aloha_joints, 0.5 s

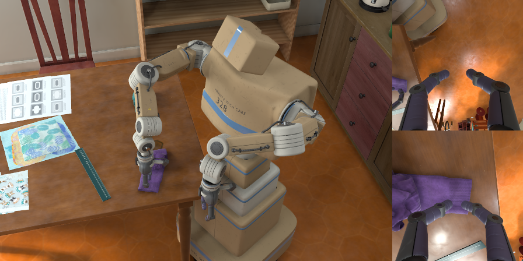R joints 104 2 -119 73 -66 20 122, 453 -117 806, 0 0 -100, 77 64 0, 15, tips 0 -17 144, 0 14 144. L joints 130 18 -127 94 -61 29 45, 449 206 936, 7 -3 -100, 49 87 1, 30, tips 0 24 146, 0 -23 147. Torso joints 418. Base. Camera 1100 829 2265, -48 -50 -72, -73 69 1
[2.267, 0.323, -2.213, 1.648, -1.059, 0.511, 0.778, 0.24, 0.000, 0.024, 0.146, 0.000, -0.023, 0.147, 1.824, 0.033, -2.081, 1.267, -1.144, 0.342, 2.130, 0.12, 0.000, -0.017, 0.144, 0.000, 0.014, 0.144, 0.418, 0.000, 0.000, 0.000]

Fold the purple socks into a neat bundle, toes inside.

[2.267, 0.322, -2.214, 1.646, -1.059, 0.512, 0.777, 0.24, 0.000, 0.024, 0.146, 0.000, -0.024, 0.147, 1.777, 0.022, -2.096, 1.248, -1.123, 0.303, 2.128, 0.22, 0.000, -0.022, 0.146, 0.000, 0.022, 0.146, 0.418, 0.000, 0.000, 0.000]
